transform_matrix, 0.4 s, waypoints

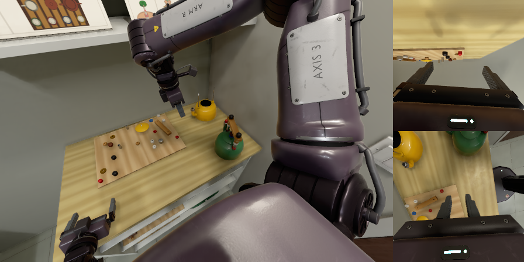R 500 -235 302, -5 -21 -98, -97 26 -1, 30. L 427 203 85, 88 -9 -47, 16 98 9, 110. Base. Head -35 48. Camera 118 -45 649, 55 -38 -74, -57 -82 0
right matrix: -0.252 -0.967 -0.047 0.500 -0.943 0.256 -0.211 -0.235 0.216 -0.009 -0.976 0.302; gripper: 0.030
left matrix: -0.456 0.156 0.876 0.427 0.155 0.983 -0.094 0.203 -0.876 0.093 -0.473 0.085; gripper: 0.110
base: 0.000 0.000 0.000
head: -0.612 0.837

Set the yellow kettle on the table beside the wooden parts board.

right matrix: 0.160 -0.985 0.069 0.527 -0.945 -0.173 -0.278 -0.293 0.286 -0.020 -0.958 0.258
left matrix: -0.457 0.156 0.876 0.427 0.154 0.983 -0.095 0.203 -0.876 0.092 -0.473 0.085
head: -0.610 0.837
